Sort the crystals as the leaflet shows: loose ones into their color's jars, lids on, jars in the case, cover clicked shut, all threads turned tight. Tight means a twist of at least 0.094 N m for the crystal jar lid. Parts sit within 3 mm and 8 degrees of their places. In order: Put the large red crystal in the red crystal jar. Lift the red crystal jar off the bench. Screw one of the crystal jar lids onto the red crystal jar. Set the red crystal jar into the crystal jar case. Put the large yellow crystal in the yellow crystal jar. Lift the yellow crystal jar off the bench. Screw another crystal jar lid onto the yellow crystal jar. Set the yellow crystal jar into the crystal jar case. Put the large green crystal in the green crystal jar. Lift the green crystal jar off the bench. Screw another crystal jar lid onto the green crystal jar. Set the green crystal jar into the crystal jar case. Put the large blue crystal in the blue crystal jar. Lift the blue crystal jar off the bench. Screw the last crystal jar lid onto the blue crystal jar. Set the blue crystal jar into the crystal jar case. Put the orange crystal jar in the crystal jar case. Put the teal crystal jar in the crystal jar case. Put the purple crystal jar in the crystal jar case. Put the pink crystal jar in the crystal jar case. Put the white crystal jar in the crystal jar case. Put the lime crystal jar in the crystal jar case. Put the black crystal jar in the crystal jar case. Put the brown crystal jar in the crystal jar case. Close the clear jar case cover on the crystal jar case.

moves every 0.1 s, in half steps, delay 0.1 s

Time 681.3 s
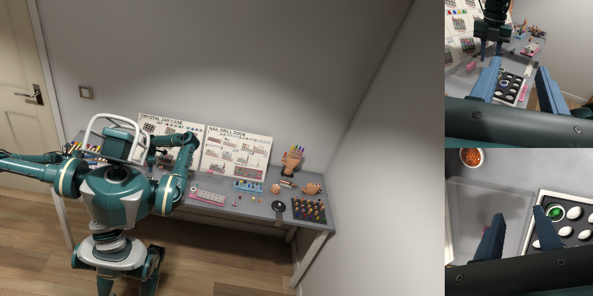C539 R444828586499600499539499408035e499737550 L379791555598500518518500402043e297750489

R554506557500466500500
R538510542500470500500
R522512525500476500500e501514503
R510508511500486500500
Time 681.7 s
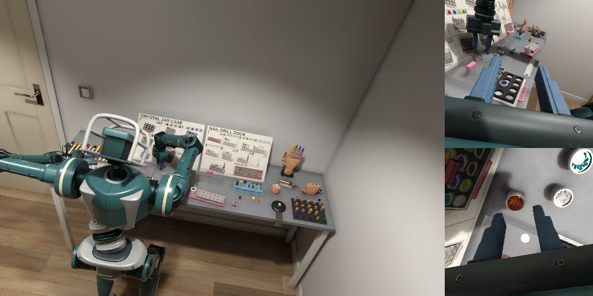C539 R455829598499600499561500421035e504743551 L379791555598500518518500402043e297750489

hold
hold
hold
R498510499
R499520497
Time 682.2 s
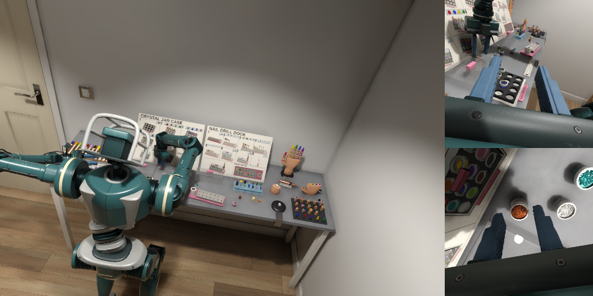C539 R456830600499600499566500425035e504744551 L379791555598500518518500402043e297750489

R499522497
R500516500
R499510502
hold
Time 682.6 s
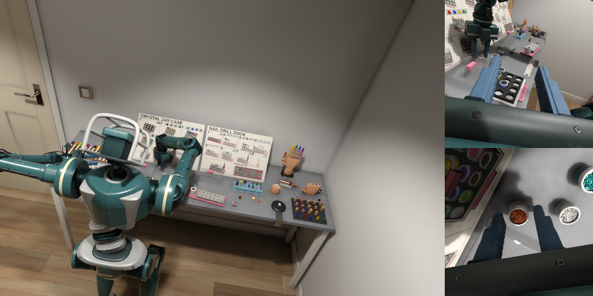C539 R456834599499600499566500424035e503746551 L379791555598500518518500402043e297750489

R500500500
hold
R502500501503500499465
hold
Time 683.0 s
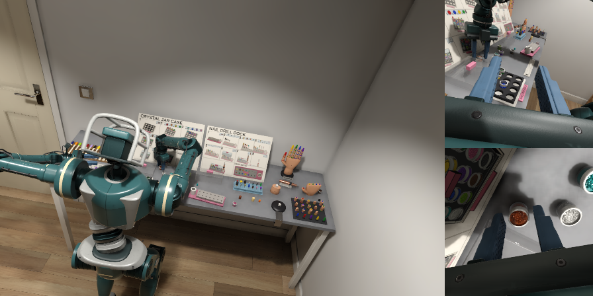C539 R456835600499600499566500424035e503746551 L379791555598500518518500402043e297750489

R500500500500500500500
hold
hold
hold
R500482500
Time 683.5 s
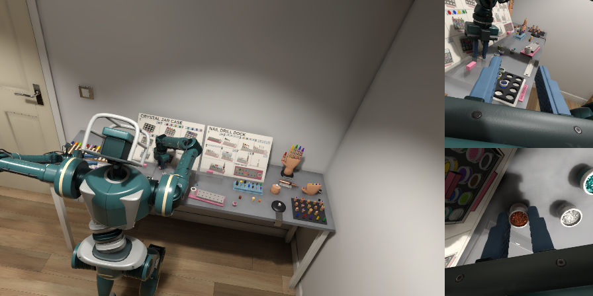C539 R456835600500600500566500424023e503746551 L379791555598500518518500402043e297750489

R498464499
R491450492
R478448482
R455464463
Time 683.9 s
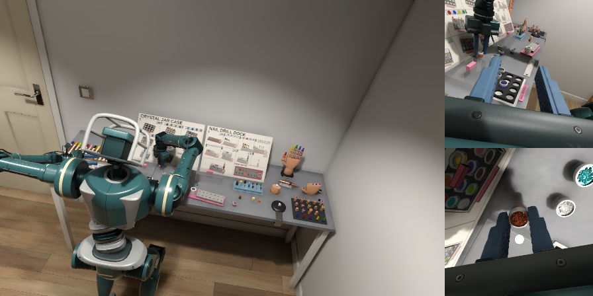C539 R455828599499600500566500424023e504742551 L379791555598500518518500402043e297750489

R431486444
R419500434e457478502
R417504432e450480502
R419506434e447488502
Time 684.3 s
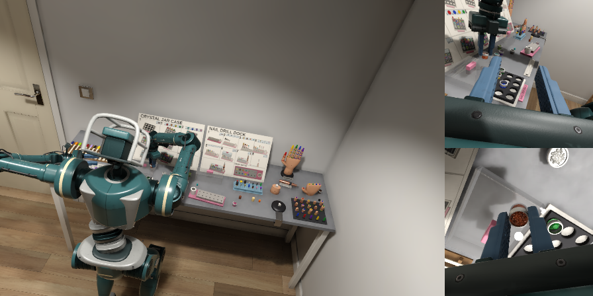C539 R442824588500600500566500425023e499736550 L379791555598500518518500402043e297750489

R424508437e448492501
R442514453
R464518471
R485512486
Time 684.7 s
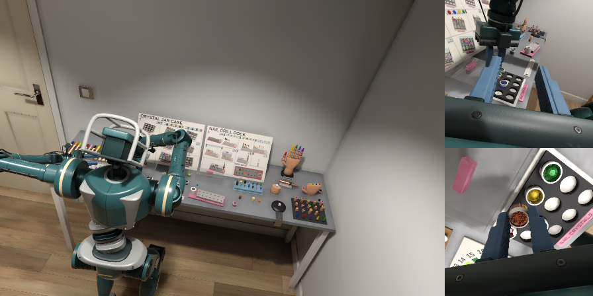C539 R426826575500600500566500424023e488734550 L379791555598500518518500402043e297750489

hold
hold
hold
R501504503
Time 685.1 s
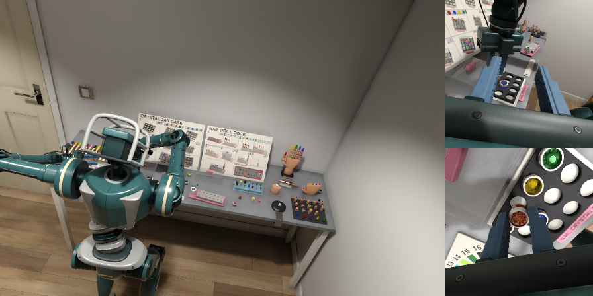C539 R424827573500600499566500424023e486735551 L379791555598500518518500402043e297750489

R501510503
R501514503500498500500
R501516503
R500518500
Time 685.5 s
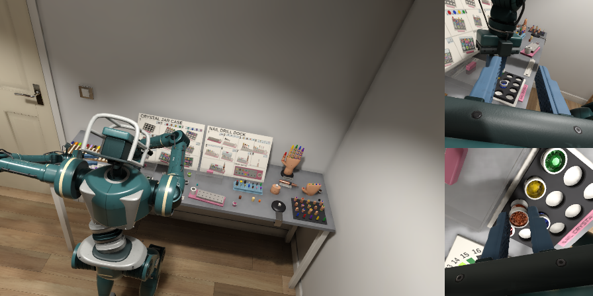C539 R424829573500600499566500425023e486736551 L379791555598500518518500402043e297750489

R498520499
R500516500
R500514500
hold
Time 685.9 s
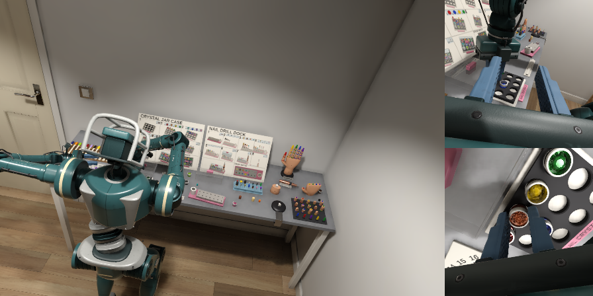C539 R424833573500600499566500425023e485739551 L379791555598500518518500402043e297750489

hold
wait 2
R501502498500500500511
hold
hold
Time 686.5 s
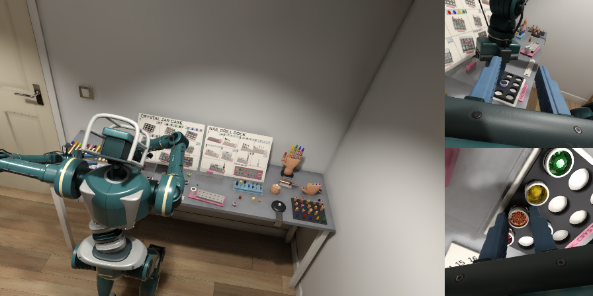C539 R424834573500600500566500425031e485739552 L379791555598500518518500402043e297750489

hold
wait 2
R499486502
R503472502
R525466506
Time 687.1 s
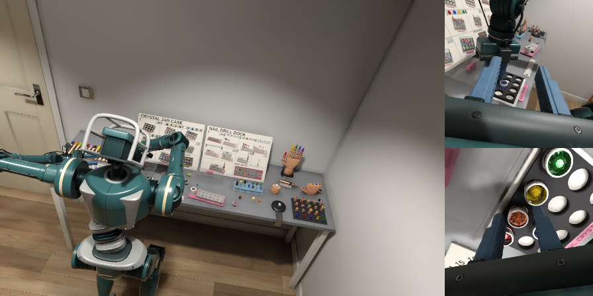C539 R424833573500600499566500425034e485739551 L379791555598500518518500402043e297750489

R548470513
R572484521
R588496526
R595502525e568494488
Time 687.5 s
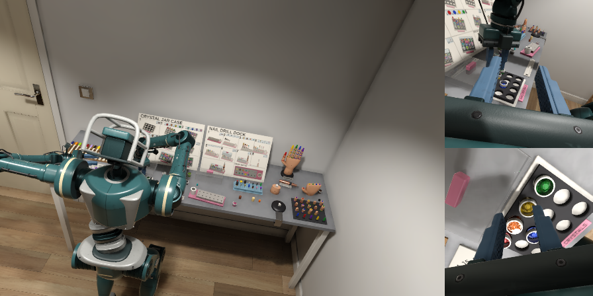C539 R434827576500600500566500425034e495735550 L379791555598500518518500402043e297750489

R595504525e565496486
R592504526e564498483
R593504524e569516484
R592506526e570526482
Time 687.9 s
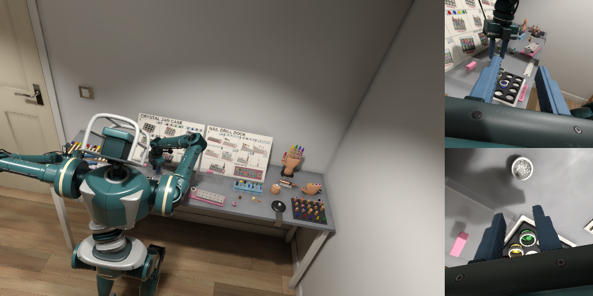C539 R454828582499600500566500425034e509734547 L379791555598500518518500402043e297750489

R584508524e559520480
R562510517e536514487
R537512509
R516508505
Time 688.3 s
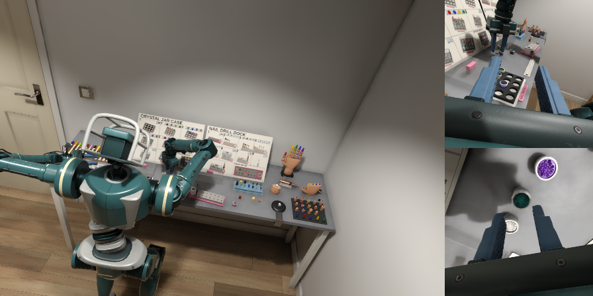C539 R472829587499600500566500425034e522738543 L379791555598500518518500402043e297750489

hold
R500500500
hold
R500502500
R500510500
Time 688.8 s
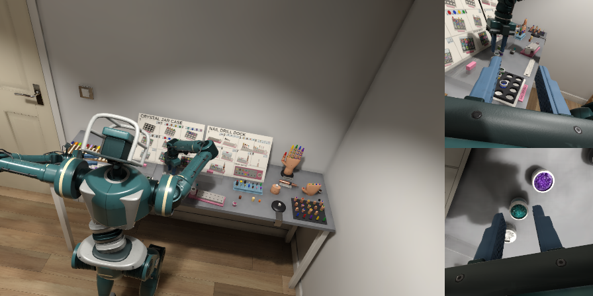C539 R474830587500600500566500425034e523739543 L379791555598500518518500402043e297750489

R500518500e503518502
R500520500e505526503
R500518500e506524501
R500510500
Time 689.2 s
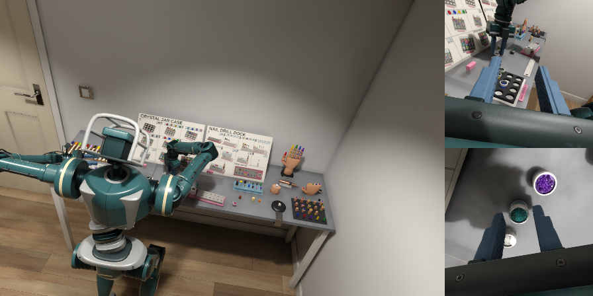C539 R474833587500600500566500425034e524742543 L379791555598500518518500402043e297750489

hold
hold
R500500500500500500465
hold
hold
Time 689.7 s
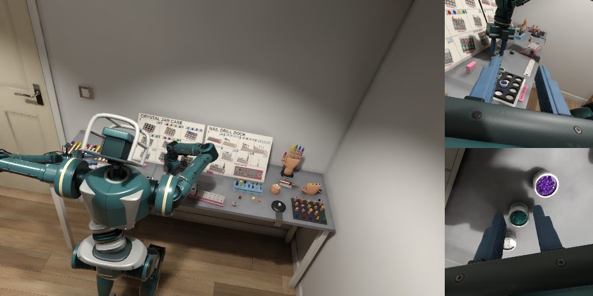C539 R474835587500600500566500425034e524744544 L379791555598500518518500402043e297750489

hold
hold
hold
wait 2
R500484500
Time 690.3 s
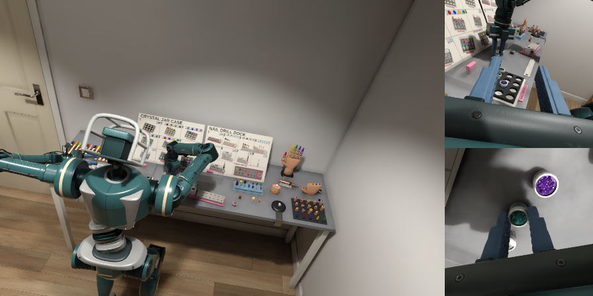C539 R474835587500600500566500425023e524744544 L379791555598500518518500402043e297750489

R498468499
R484456495
R466456486
R440468479
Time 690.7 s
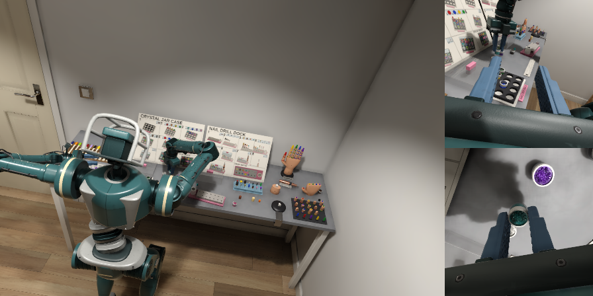C539 R472827587499600500566500425023e525741543 L379791555598500518518500402043e297750489

R417488470
R404498465
R403500464e434492523
R406502466e431492521
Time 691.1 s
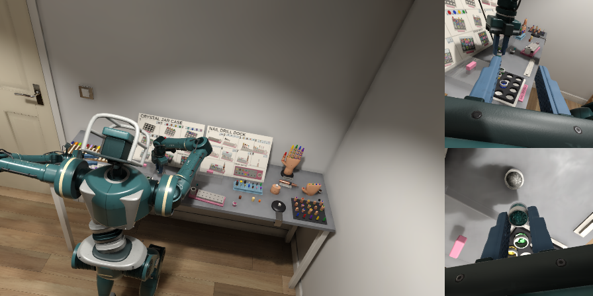C539 R454825580500600500566500425023e515738546 L379791555598500518518500402043e297750489

R404500465
R403500464
R404502465
R406502466
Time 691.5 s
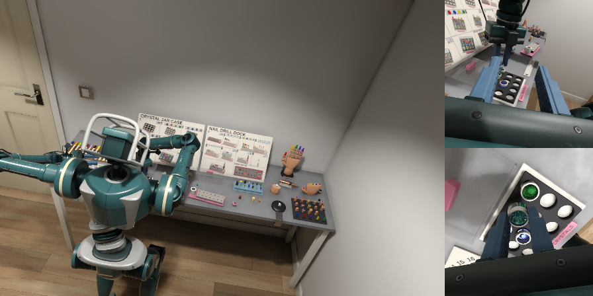C539 R430825571500600500566500425023e496738551 L379791555598500518518500402043e297750489

R411504469
R435508476
R460512485
R483508494
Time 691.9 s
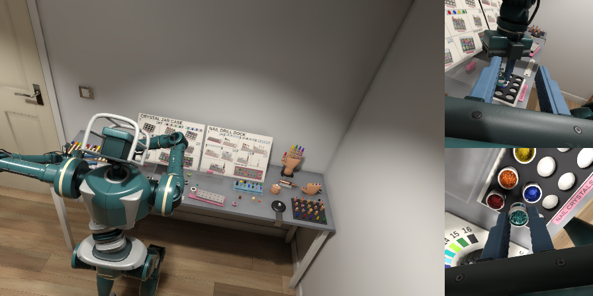C539 R416826566500600499566500425023e484740552 L379791555598500518518500402043e297750489

hold
hold
R500504500
R500510500
R500514500
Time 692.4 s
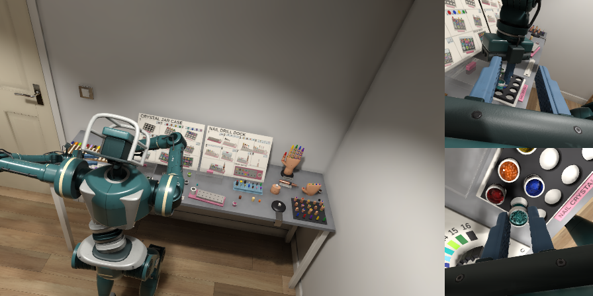C539 R415827565500600500566500425023e482741552 L379791555598500518518500402043e297750489

R500516500
R500518500
R500520500
R500518500
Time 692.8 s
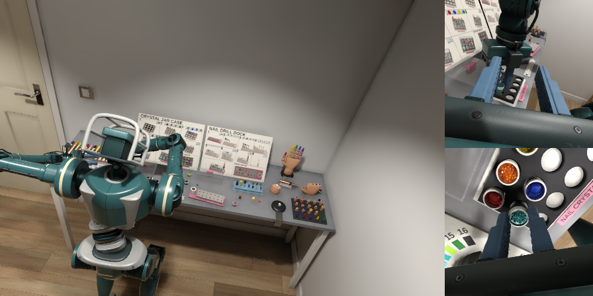C539 R415831565500600499566500425023e482743552 L379791555598500518518500402043e297750489

R500514500
R500508500
Re494494499
hold
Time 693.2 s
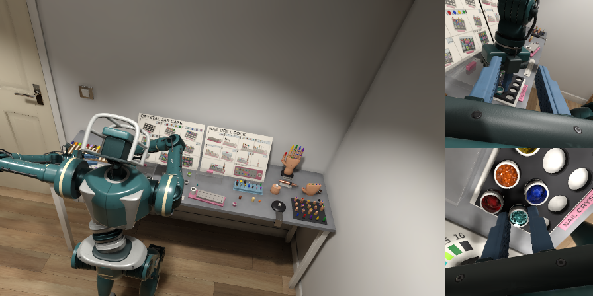C539 R415833565500600499566500425023e481744552 L379791555598500518518500402043e297750489

hold
R500502500500500500512
hold
hold
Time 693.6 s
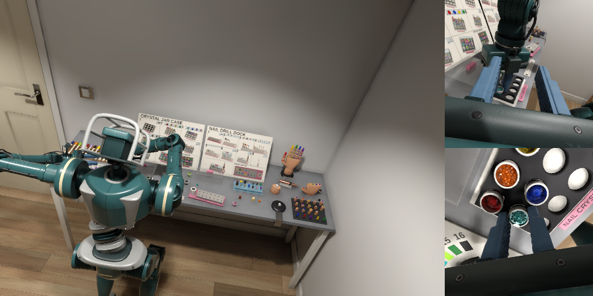C539 R415833565500600499566500425025e481744552 L379791555598500518518500402043e297750489

hold
R500500500
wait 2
R502482501
R511466502
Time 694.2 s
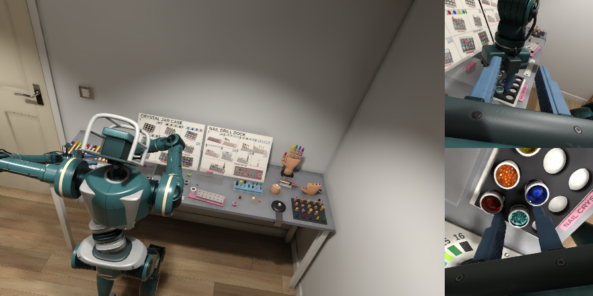C539 R415833565500600499566500425035e481744552 L379791555598500518518500402043e297750489

R539468510
R570478520
R593490529
R602498530
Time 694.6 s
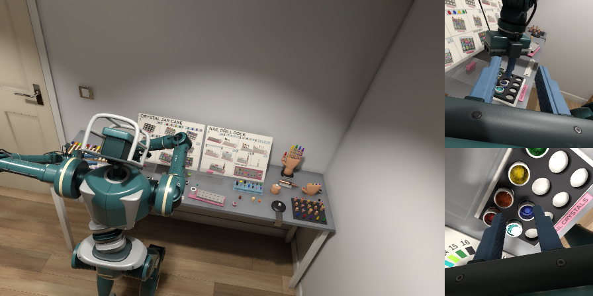C539 R426827568499600500566500425035e489739552 L379791555598500518518500402043e297750489

R604502529
R606502530
R604504529e577496477
R604502529e572496474
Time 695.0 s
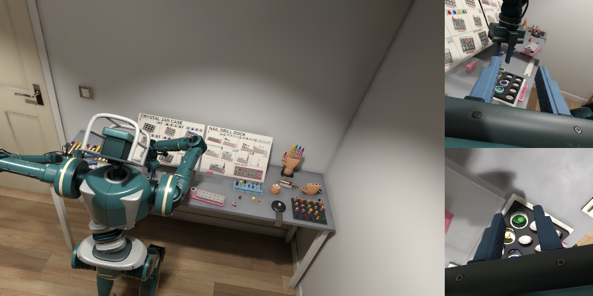C539 R449827575499600500566500425035e508738549 L379791555598500518518500402043e297750489

R604502529e569502472
R604502529e566506470
R603504531e559506468
R598504528
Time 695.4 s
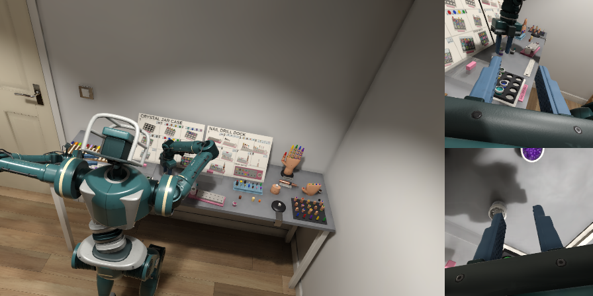C539 R472828582499600500566500425035e524739542 L379791555598500518518500402043e297750489

R572508521
R547512512
R522510506
hold
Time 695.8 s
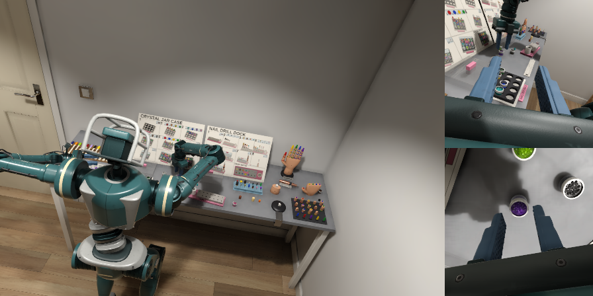C539 R486830586499600500566500425035e533741538 L379791555598500518518500402043e297750489

R500500500500502500500
hold
hold
R499508502
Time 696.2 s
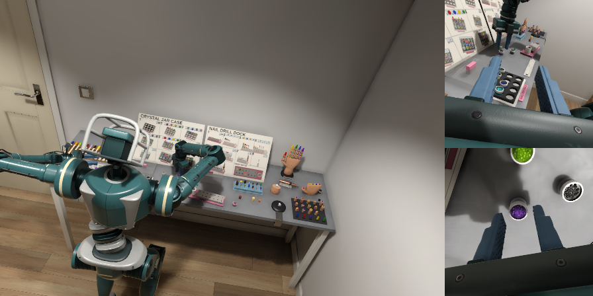C539 R486830586499600500566500424035e533741537 L379791555598500518518500402043e297750489

R497518501
R498522499
R500520500
Re502510501
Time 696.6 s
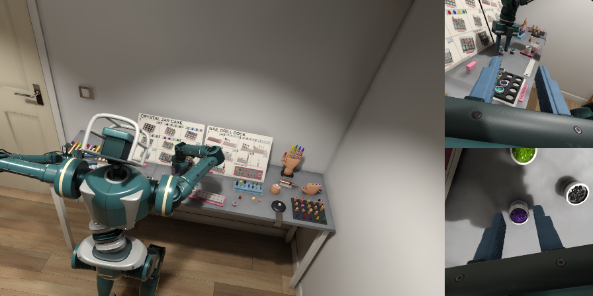C539 R486834586499600500565500424035e532743538 L379791555598500518518500402043e297750489

hold
hold
R500500500
R500500500500500500465
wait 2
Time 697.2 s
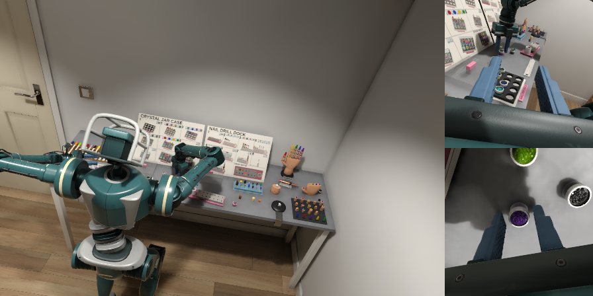C539 R486835586499600500566500424035e533744538 L379791555598500518518500402043e297750489

hold
hold
hold
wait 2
R500482500
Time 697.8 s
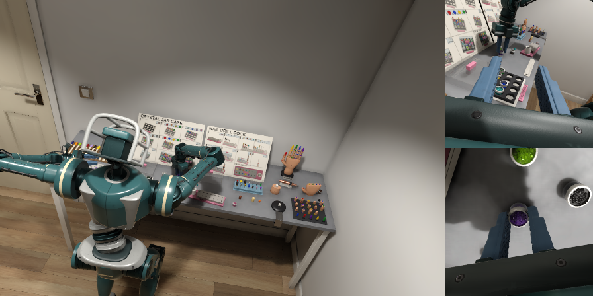C539 R486835586499600500566500424023e533744538 L379791555598500518518500402043e297750489

R497464498
R479454492
R460456485
R431472471
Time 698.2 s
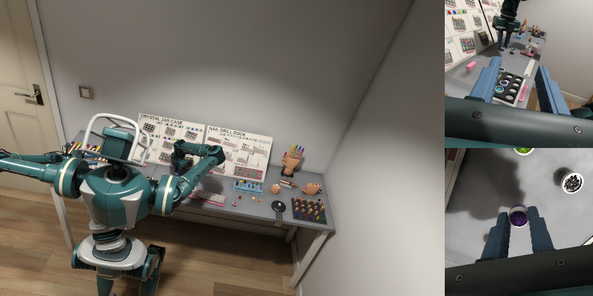C539 R483827585499600500565500424023e533741537 L379791555598500518518500402043e297750489

R408490462
R398500460
R398502460
R399502459e430490530
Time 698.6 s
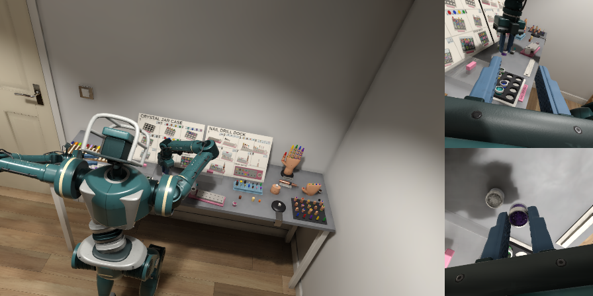C539 R463825577500600500566500425023e524738542 L379791555598500518518500402043e297750489

R399502459
R399500459
R404504462
R428510472
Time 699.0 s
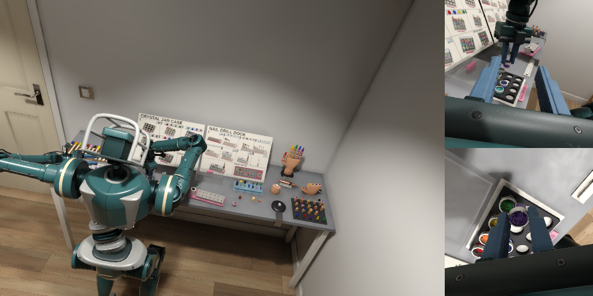C539 R441825567500600500566500425023e508737548 L379791555598500518518500402043e297750489

R455512482
R479508492
hold
hold
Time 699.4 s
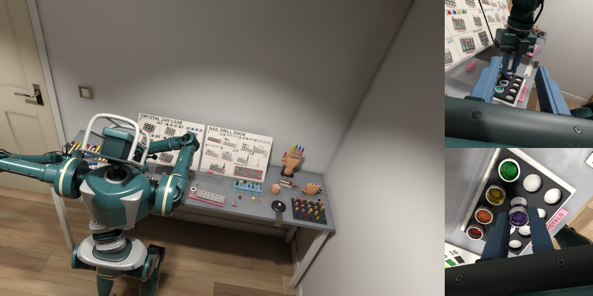C539 R432827564500600499565500424023e499738551 L379791555598500518518500402043e297750489

hold
R500504500
R500508500
R502512501
R502516501
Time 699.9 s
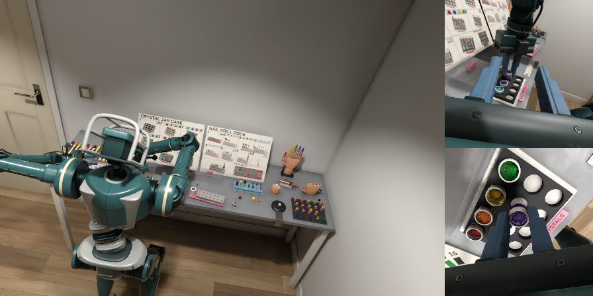C539 R432828564499600499566500424023e499739551 L379791555598500518518500402043e297750489

R500518500
R498520499
R500518500
R500514500
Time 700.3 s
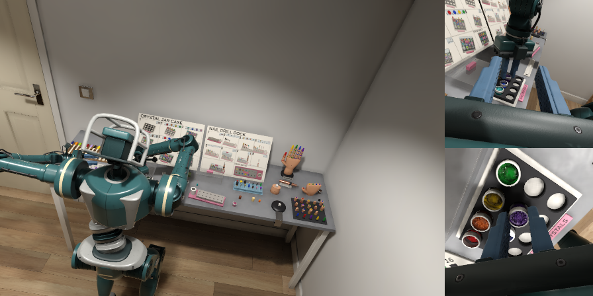C539 R432832564499600499566500425023e498741551 L379791555598500518518500402043e297750489

hold
R500502500
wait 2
R500502500500498500512
hold
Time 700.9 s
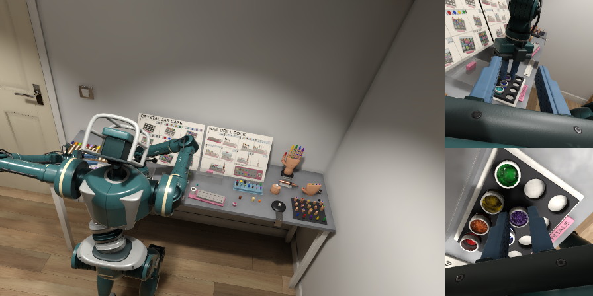C539 R432833564499600499566500424023e498742552 L379791555598500518518500402043e297750489

R500502500500500500500
hold
hold
hold
R502482501
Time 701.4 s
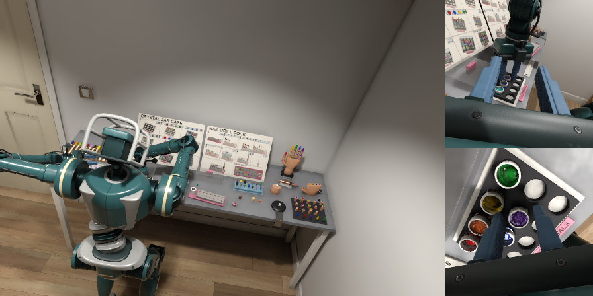C539 R432834564499600499566500425035e498743552 L379791555598500518518500402043e297750489

R507464500
R536458494e536466487
R567462490e563462478
R590474487
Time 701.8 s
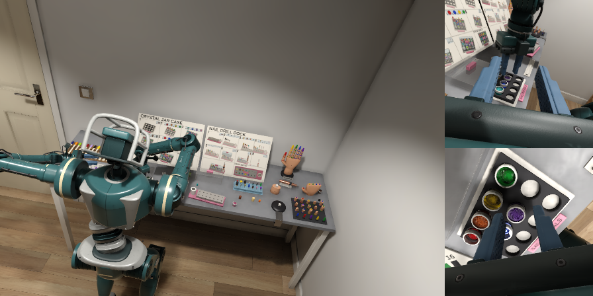C539 R436828563500600500566500425035e502738550 L379791555598500518518500402043e297750489

R601484485
R607492483
R607496483
R607500483e587492443
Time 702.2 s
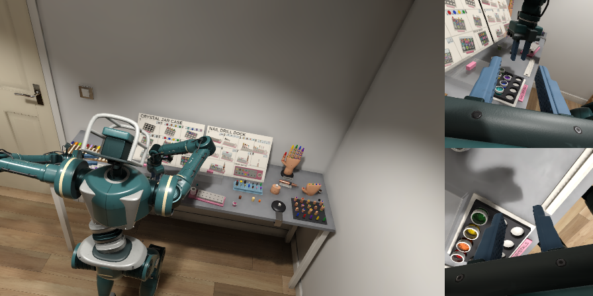C539 R457823561499600500566501425035e522734542 L379791555598500518518500402043e297750489

R607500483e592508435
R607500483e595532427
R607502483e594548417
R607502483
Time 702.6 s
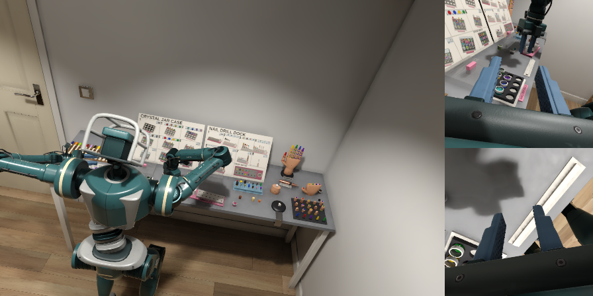C539 R481823557499600500566501425035e543736527 L379791555598500518518500402043e297750489

R607500483e566538409
R605500485e555536407
R608502484
R608500484
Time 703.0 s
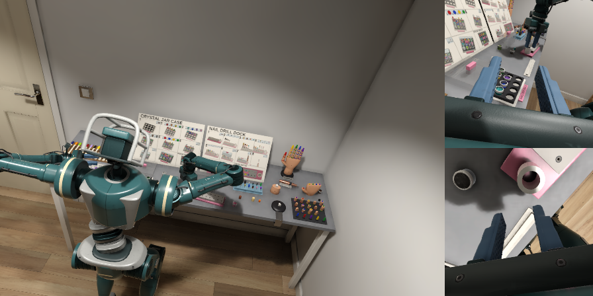C539 R504823554499600500566501425035e559745507 L379791555598500518518500402043e297750489

R607500483
R607500483
R605500485
R605500485
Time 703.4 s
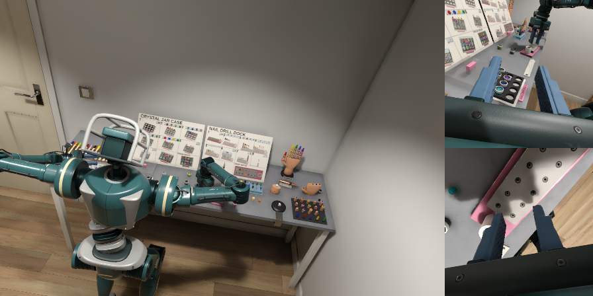C539 R528823550499600500566501425035e565752487 L379791555598500518518500402043e297750489

R607500486
R608506484
R607510483
R601518485
